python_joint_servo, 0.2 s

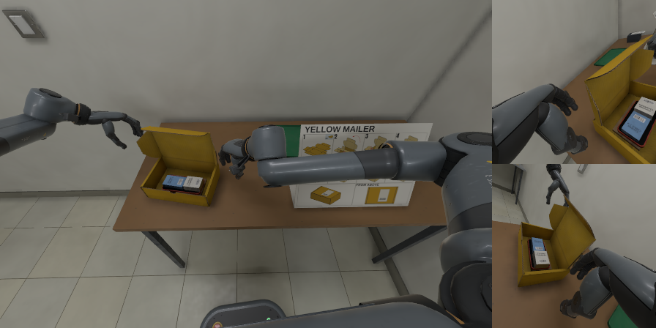R joints 63 60 -79 126 35 -52 68, 523 -11 912, 5 10 -99, 86 50 10, 52, tips 17 12 124, 27 81 125, 6 81 124, -16 81 121. L joints 78 61 -113 40 -3 62 112, 687 338 930, -16 -29 -94, -79 61 -5, 52, tips 17 -12 124, 27 -81 125, 6 -81 125, -16 -81 121. Torso joints 624. Base. Head -7 49. Camera 128 -9 1377, 66 -8 -75, -12 -99 0
right.servo_j([1.098, 1.056, -1.376, 2.203, 0.604, -0.905, 1.185])
right.gripper.move(0.052)
right.move_thumb(0.017, 0.012, 0.124)
right.move_index(0.027, 0.081, 0.125)
right.move_middle(0.006, 0.081, 0.124)
right.move_ring(-0.016, 0.081, 0.121)
left.servo_j([1.364, 1.057, -1.975, 0.705, -0.057, 1.080, 1.958])
left.gripper.move(0.052)
left.move_thumb(0.017, -0.012, 0.124)
left.move_index(0.027, -0.081, 0.125)
left.move_middle(0.006, -0.081, 0.125)
left.move_ring(-0.016, -0.081, 0.121)
torso.move(0.624)
base.move(0.000, 0.000, 0.000)
head.move(-0.120, 0.849)

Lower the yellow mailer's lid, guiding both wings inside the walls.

right.servo_j([1.105, 1.035, -1.322, 2.129, 0.664, -0.929, 1.259])
right.gripper.move(0.053)
right.move_thumb(0.017, 0.012, 0.123)
right.move_middle(0.006, 0.082, 0.124)
left.servo_j([1.367, 0.998, -1.972, 0.637, -0.057, 1.101, 1.915])
